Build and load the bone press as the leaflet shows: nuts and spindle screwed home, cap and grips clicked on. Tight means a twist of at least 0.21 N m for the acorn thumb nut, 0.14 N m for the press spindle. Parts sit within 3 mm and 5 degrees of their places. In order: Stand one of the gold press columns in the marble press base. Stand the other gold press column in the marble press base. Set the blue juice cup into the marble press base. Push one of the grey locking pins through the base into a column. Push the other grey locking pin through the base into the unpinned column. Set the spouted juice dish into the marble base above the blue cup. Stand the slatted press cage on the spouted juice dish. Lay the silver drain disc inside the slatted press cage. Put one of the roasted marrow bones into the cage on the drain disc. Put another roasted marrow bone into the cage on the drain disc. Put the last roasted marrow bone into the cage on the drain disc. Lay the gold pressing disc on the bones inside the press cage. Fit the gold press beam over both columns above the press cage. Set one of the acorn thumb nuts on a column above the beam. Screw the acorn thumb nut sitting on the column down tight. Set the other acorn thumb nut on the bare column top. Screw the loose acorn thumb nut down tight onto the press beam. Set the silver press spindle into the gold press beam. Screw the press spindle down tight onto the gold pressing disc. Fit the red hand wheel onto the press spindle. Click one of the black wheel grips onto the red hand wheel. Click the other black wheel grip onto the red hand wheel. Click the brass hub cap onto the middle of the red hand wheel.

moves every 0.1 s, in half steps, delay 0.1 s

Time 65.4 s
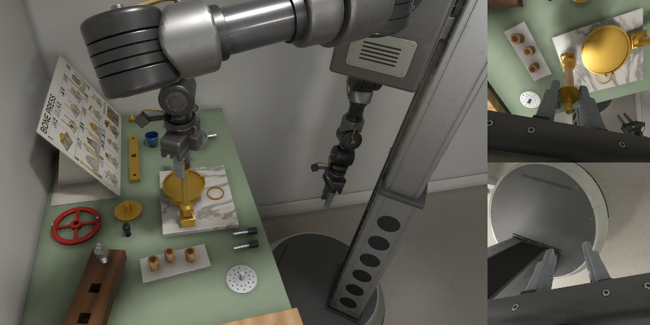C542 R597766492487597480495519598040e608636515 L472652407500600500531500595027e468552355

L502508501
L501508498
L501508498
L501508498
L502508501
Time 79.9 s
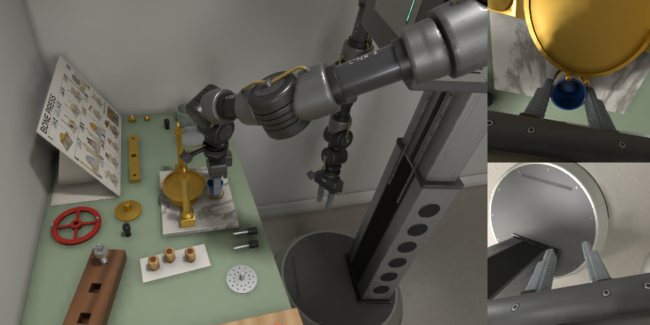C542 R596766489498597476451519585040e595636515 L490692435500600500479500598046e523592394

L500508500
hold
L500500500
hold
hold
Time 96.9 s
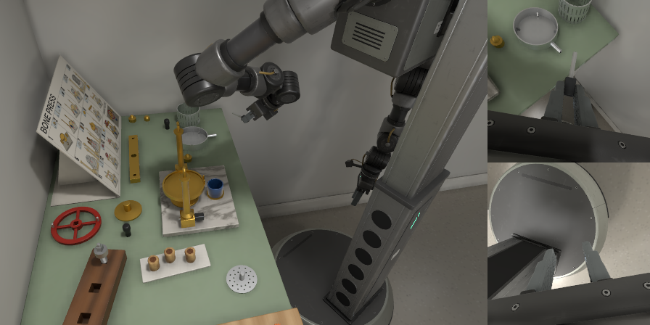C542 R629766495480597487536519591040e649636511 L514674503452579539563500577015e479605443

B502500476
B501500486
L497498498
hold
hold
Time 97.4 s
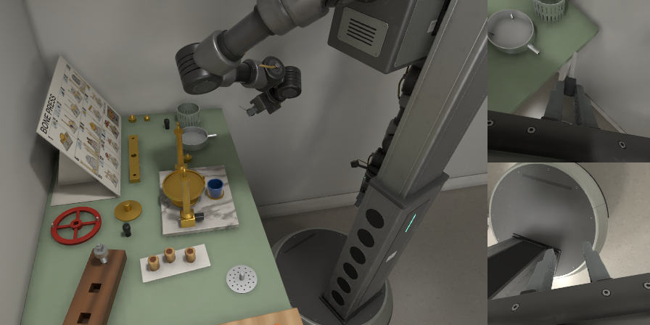C542 R631766494479597489542519589040e652636509 L517674509455579542568500573015e479605449

L503500499
L502500501
hold
hold
hold
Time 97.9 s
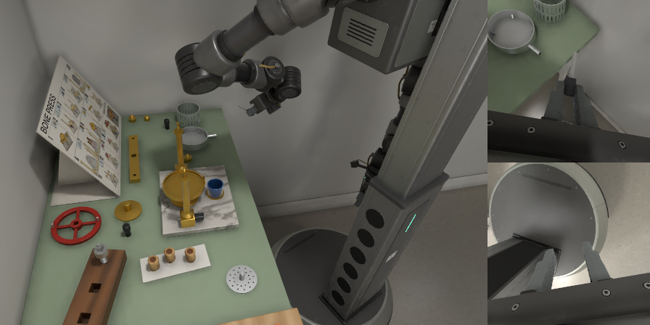C542 R631766494479597489542519589040e652636509 L516674509455579542568500573015e479605449

L492500476500490500500
L480504449500480500500
L462516426500464500500
L446528414502452501500
L438540404500446500500
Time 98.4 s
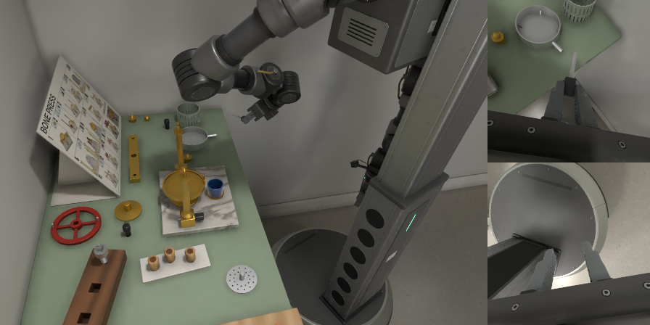C542 R631766494479597489542519589040e652636509 L509677494446579530548500588015e478606439

L437542408500446500500
L437544408499446502500
L437544408501444503500
L440542412502446501500
L444542417500450500500
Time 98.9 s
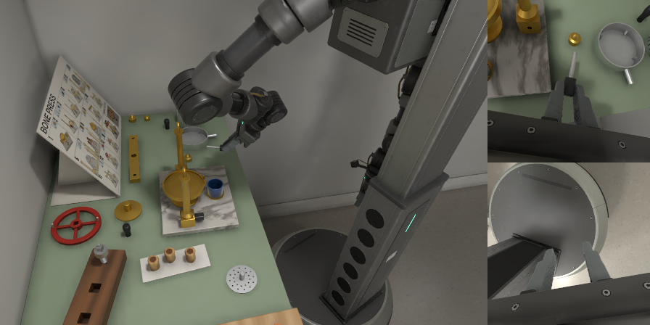C542 R631766494479597489542519589040e652636509 L492689470438579499499500600015e480609419

L453536435500464500500
L467526458499478502500
L481512481
hold
hold
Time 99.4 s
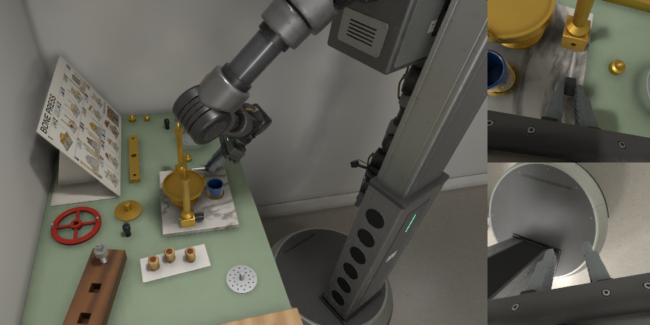C542 R631766494479597489542519589040e652636509 L484695460439578487480500598015e484611410

hold
hold
hold
L498500499
L495500497
L493500493
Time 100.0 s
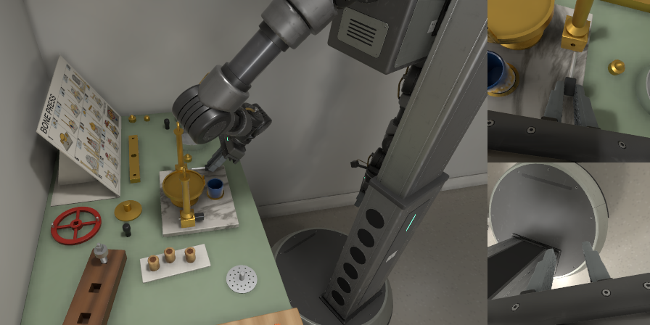C542 R631766494479597489542519589040e652636509 L484695460439578487480500598015e484611410

L491500492
L490500494
L490500496498498499500
L489500498
L490500496500500500500
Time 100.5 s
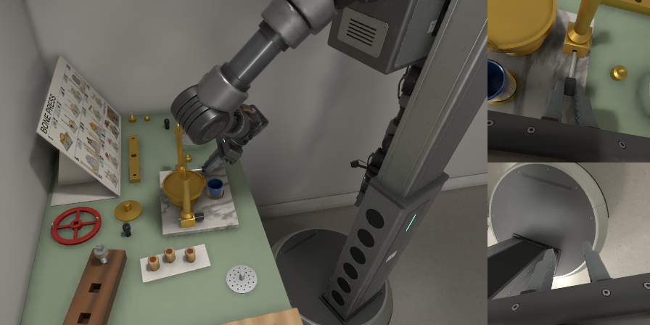C542 R631766494479597489542519589040e652636509 L481695458440579486479501598015e484610408

L486500496
L482500495
L487500499
L489500498
L489500498
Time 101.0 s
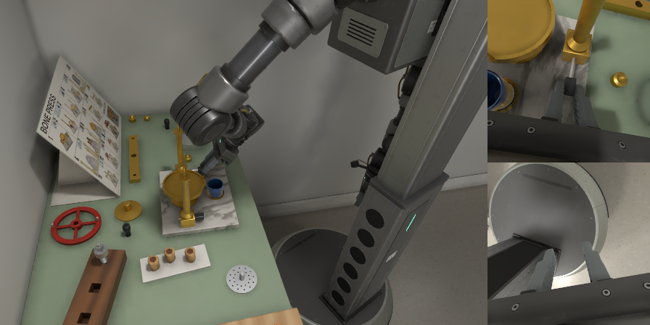C542 R631766494479597489542519589040e652636509 L478695457439578486479501598015e483609406

L489500498
L489500498
L488500497
L488500497
L489500498
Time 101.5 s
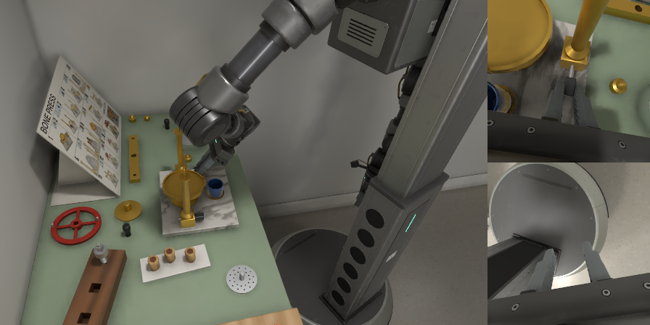C542 R631766494479597489542519589040e652636509 L475695457439578487479501598015e483608405

L489500498
L488500497
L488500497
L489500498
L489500498
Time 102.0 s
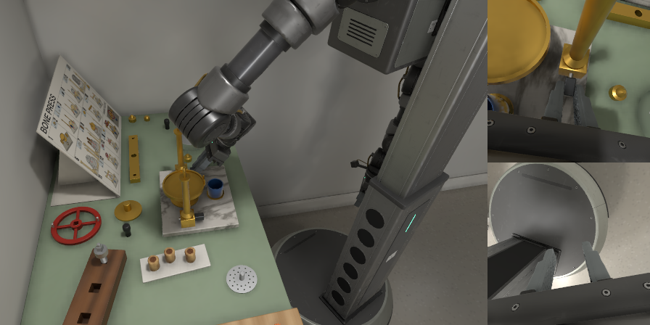C542 R631766494479597489542519589040e652636509 L472695456439578487480501598015e483608403

L491500499
hold
L498500499
hold
hold
L498500499500500500513
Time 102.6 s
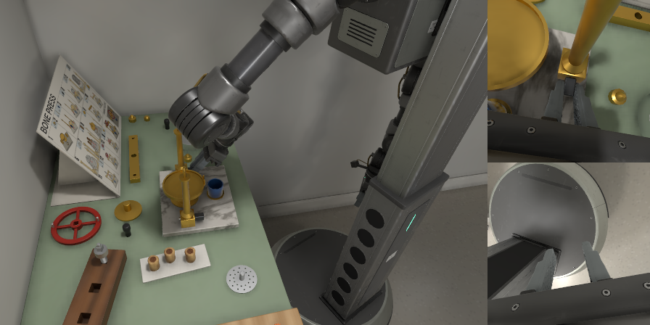C542 R631766494479597489542519589040e652636509 L471695456440579487480501598015e483608403

hold
hold
hold
hold
hold
L514484504
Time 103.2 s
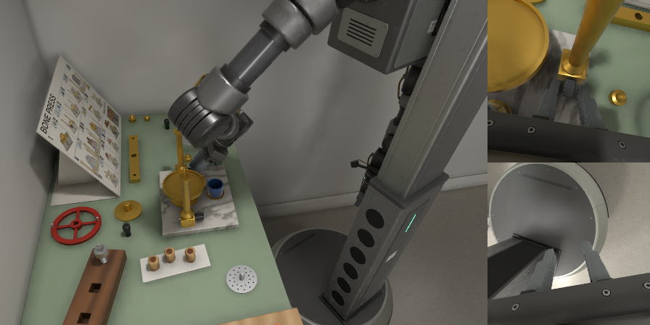C542 R631766494479597489542519589040e652636509 L471695456440579487480501598028e483608403

L527468510501504498500
L526466526503522492500
L519476541502544485500
L511486547499558478500
L511494547497566475496e499482464
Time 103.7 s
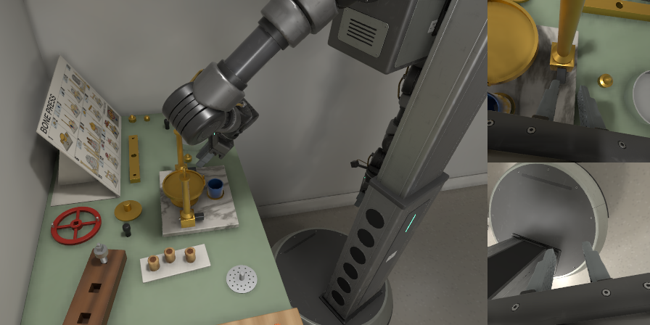C542 R631766494479597489542519589040e652636509 L476689461443582497496500600028e480604401

L510498544494570475500e492482479
L508498543490572475500e482482503
L507500542487570475500e474482522
L503500540484570476500
L503500537481570478500
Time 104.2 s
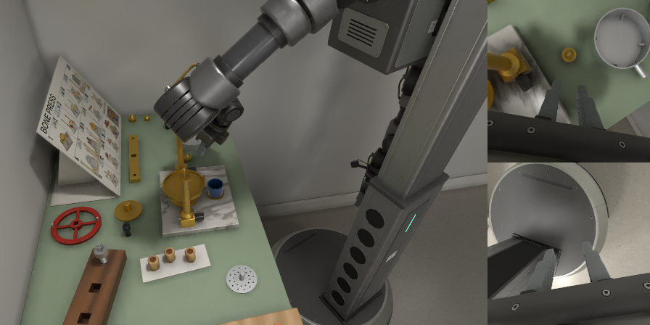C542 R631766494479597489542519589040e652636509 L478688474472594521562501578024e475599401

L501500536478572482500
L497500534476572485500
L493500533474570488500
L485500538474570493500
L476500546474566496500
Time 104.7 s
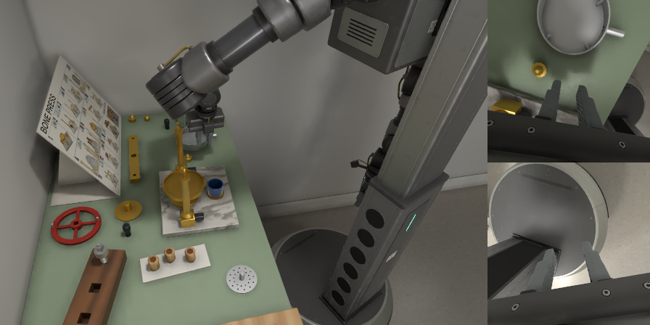C542 R631766494479597489542519589040e652636509 L478688482496599512595501530024e471598416

L456500562483544497500
L437500574491518499500
L421504568497506501500
L416506558
L429508538
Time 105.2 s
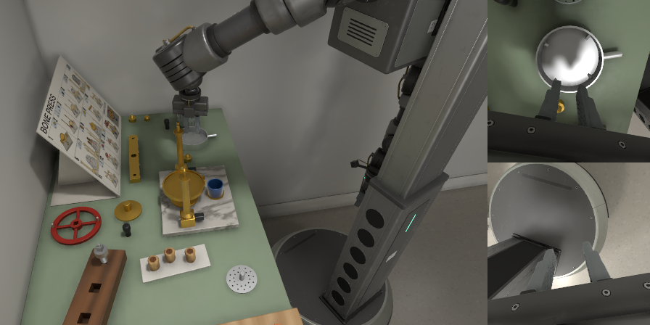C542 R631766494479597489542519589040e652636509 L462689500501600500600499496024e470595447

L448508522
L473506509
L492502502
hold
hold
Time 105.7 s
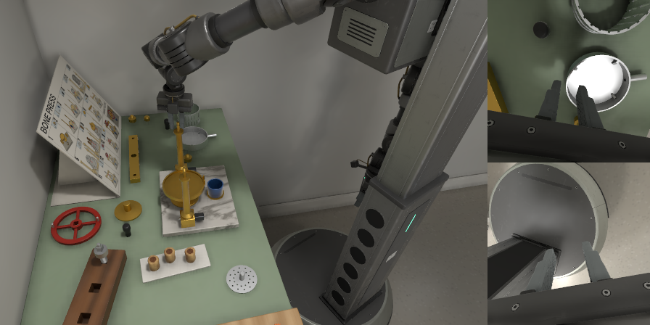C542 R631766494479597489542519589040e652636509 L453690504500600500600500496024e471594453

L497516501
L497532501500498500500
L500538500
L500538500
L498534499499500502500
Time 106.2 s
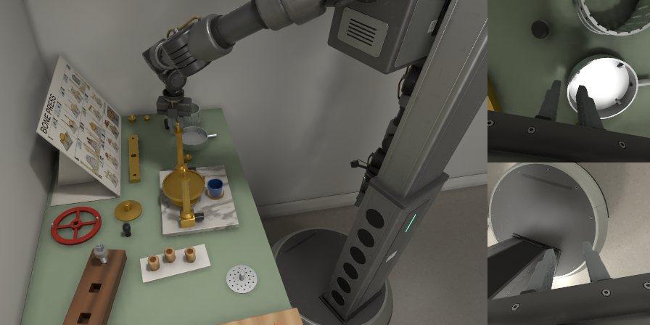C542 R631766494479597489542519589040e652636509 L452697504500600500600500497024e474596457

L500528500
L500516500
hold
hold
L500500500500500500476
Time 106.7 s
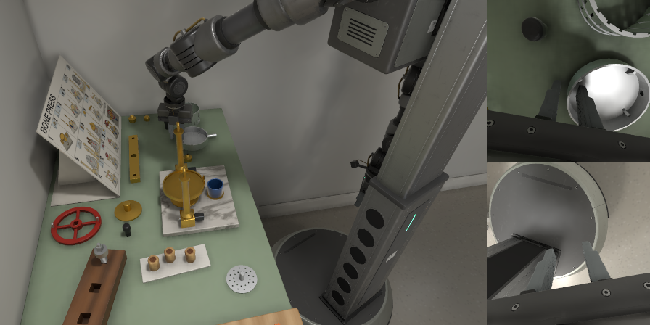C542 R631766494479597489542519589040e652636509 L452701504500600500600500497024e476598459

L500500500
hold
hold
hold
hold
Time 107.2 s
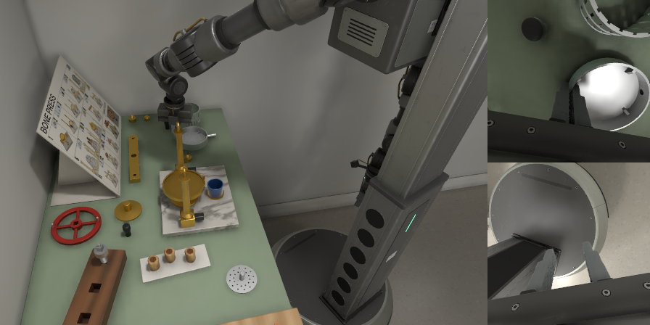C542 R631766494479597489542519589040e652636509 L452701504500600500600500497003e477598460

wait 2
L507478497
L515456491
L536440473e461484423
L557432458501502498500
L567430446501504498500
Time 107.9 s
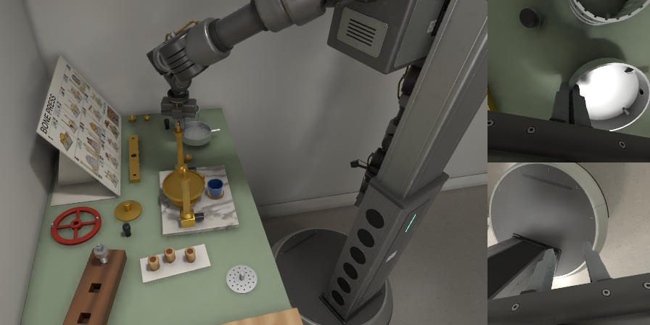C542 R631766494479597489542519589040e652636510 L459690499499600500600501496003e469595444

L565428442499504497500e472474425
L556428438498504499500e465452440
L549428434498506499500e460436447
L544428426e460426447
L536428424499504497500e464420449
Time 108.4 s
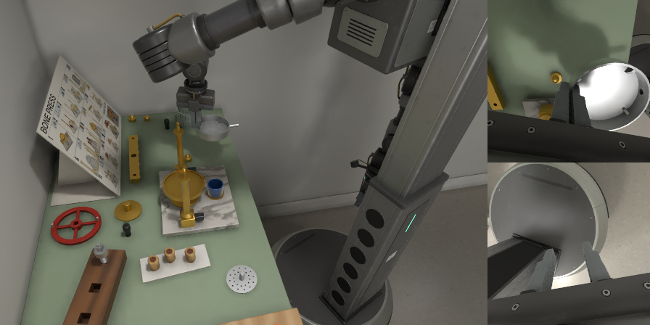C542 R631766494479597489542519589040e652636509 L474671482498600500600502492003e460582427

L525426419499504497500e467412444
L512428413498504496500e476418433
L498434409498504496500e489428417
L483442407499504497500
L466456408499504497500
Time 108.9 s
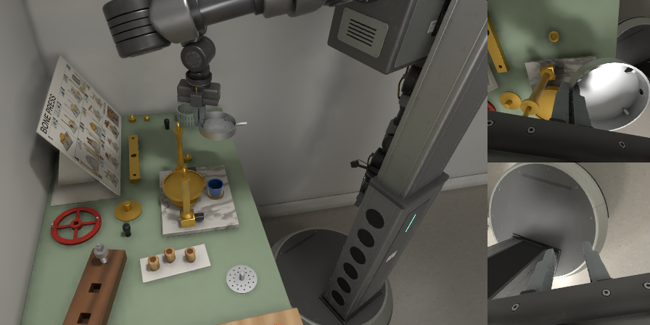C542 R631766494479597489542519589040e652636510 L476653459499600500599501488003e456562406

L452474408498504499500
L440500415500504500500
L434526425500504500500
L439556440500504500500
L448578455500504500500
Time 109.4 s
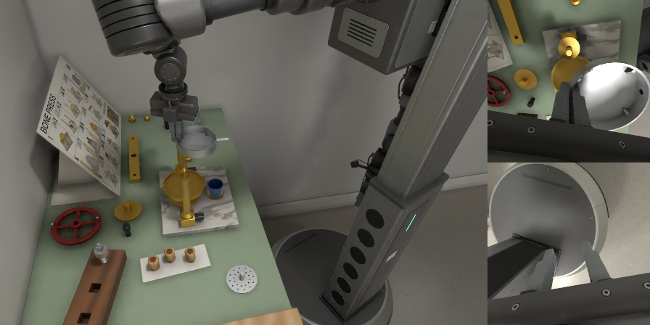C542 R631766494479597489542519589040e652636510 L461657437500600500599500484003e461553387

L463590472500504500500
L476590485500504500500
L490574494
L498552499
L502526501
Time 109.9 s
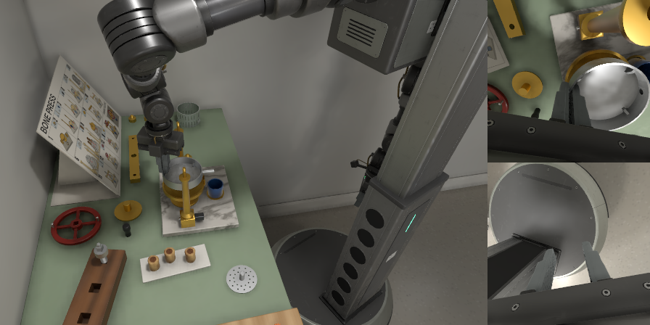C542 R631766494479597489542519589040e652636510 L454678433499600500598501482003e461563391

hold
hold
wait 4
L502496501
hold
hold
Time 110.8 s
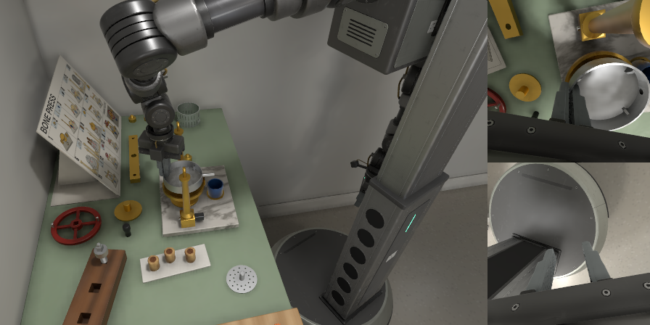C542 R631766494479597489542519589040e652636509 L455679433499600500598501482003e461563392

hold
L502502501
L502506501499500497500
L502508501
L502510501499502497500
L502510501
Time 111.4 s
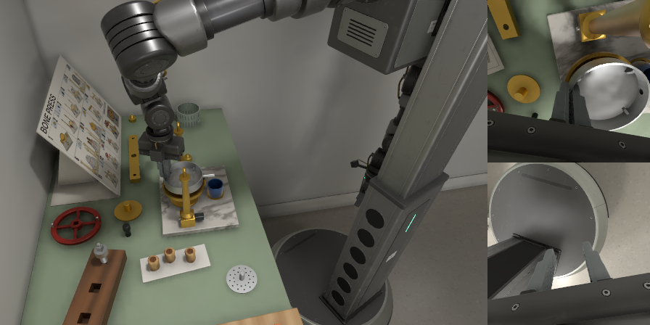C542 R631766494479597489542519589040e652636509 L455681433501600500598499481003e461565393

L500510500
L501510498
L501510498
L500508500
L502506501
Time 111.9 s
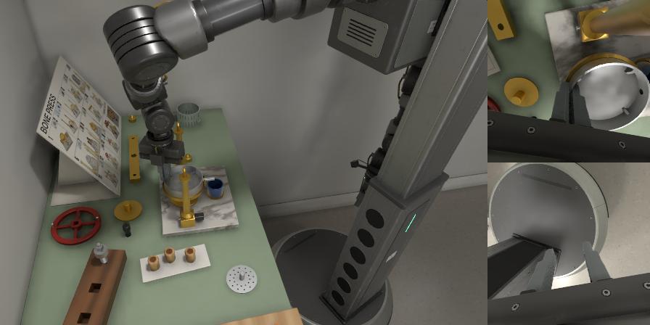C542 R631766494479597489542519589040e652636510 L455684433501600500598499481003e461566394

L502502501
L502498501
hold
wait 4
L500500500500500500513
hold
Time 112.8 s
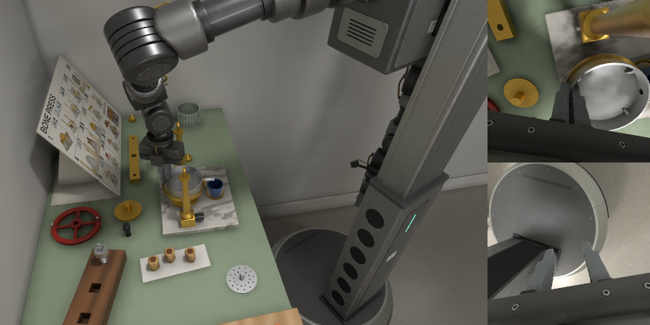C542 R631766494479597489542519589040e652636509 L455684433501600500598499481003e461567394

hold
hold
hold
hold
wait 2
L502478501
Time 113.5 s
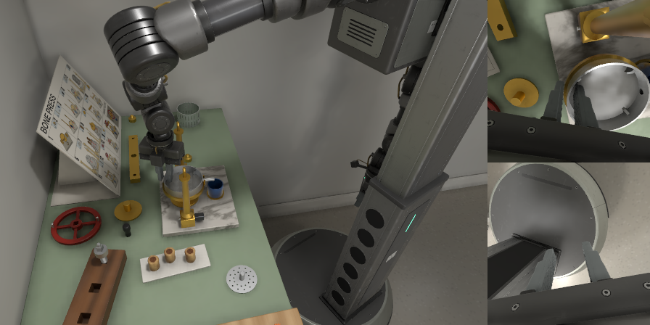C542 R631766494479597489542519589040e652636509 L455684433501600500598499481016e461567394

L502454501
L503430507
L509418515502498501540
L521418537504498500540
L531430560506498499540
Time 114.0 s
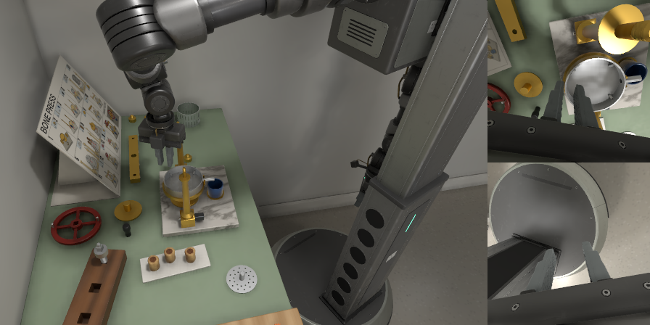C542 R631766494479597489542519589040e652636509 L456668436500600501598500482017e461559390

L533450582506498499540
L534472595504498498540
L532492603504498498540
L527502607506498499539
L524512605506498499500e487538584
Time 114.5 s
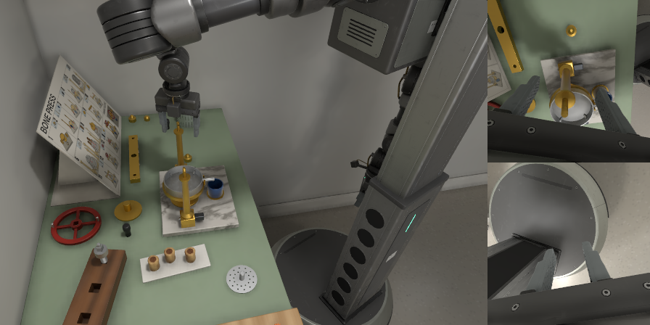C542 R631766494479597489542519589040e652636510 L465659462501600506599500484096e457564403

L519518604506498499500e492538587
L512522605506498499500e498538586
L508526604507496500500e503536585
L502528605507496500500
L499530603507498500500
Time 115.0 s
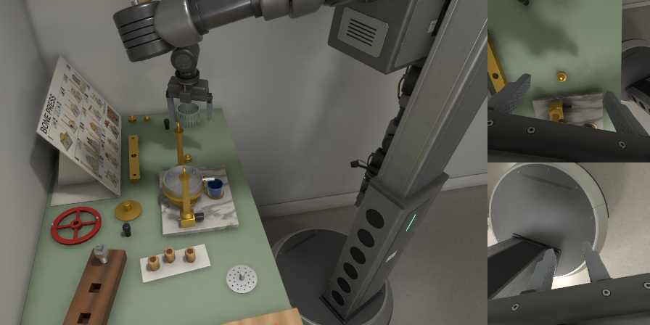C542 R631766494479597489542519589040e652636509 L468665487502599511599500487106e456572422

L492532602507498500500
L489534600507498500500
L485536599506498502500
L479536598506498502500
L475536593507498500500
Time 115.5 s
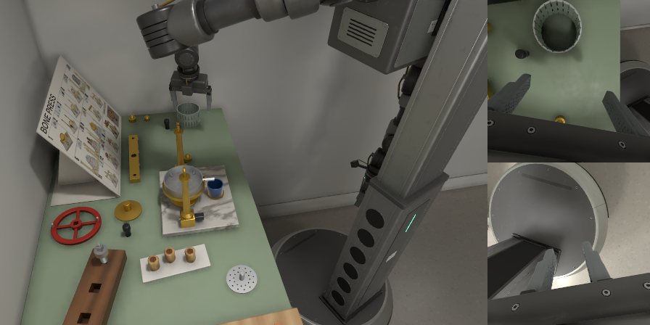C542 R631766494479597489542519589040e652636509 L465674515502599517599500488106e461581445

L473534584506498499500
L477530563504498500500
L480522542
L488512519
hold
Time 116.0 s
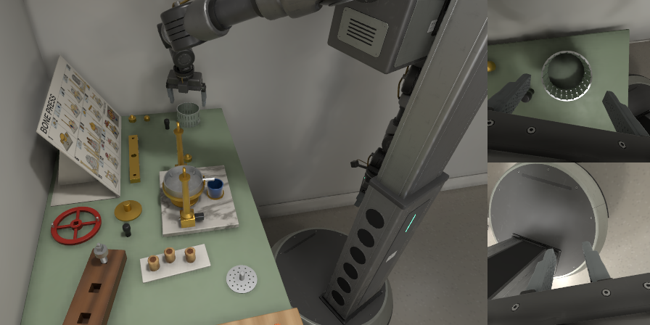C542 R631766494479597489542519589040e652636509 L459682532503598520599499490106e471585466

hold
hold
hold
L500518504
L500534507
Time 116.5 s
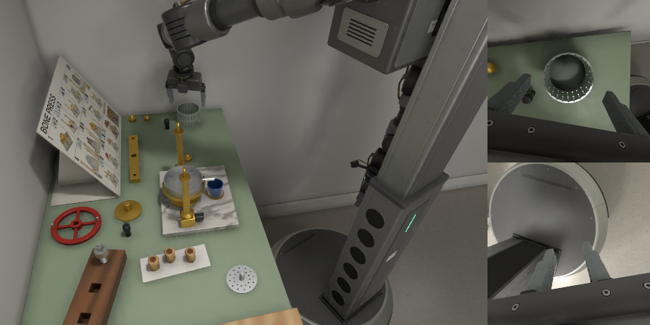C542 R631766494479597489542519589040e652636509 L459683533502598521599500490106e472586467

L502540508
L499540509
L500536507501498503500
L500528507
L501516503
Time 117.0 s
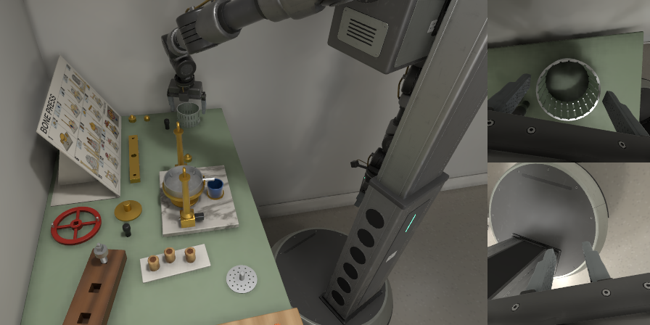C542 R631766494479597489542519589040e652636509 L459693535501598521600501490106e479591474

hold
L498502499500500500500
L498500499500500500460
L500500500500500500460
L500500500500500500460
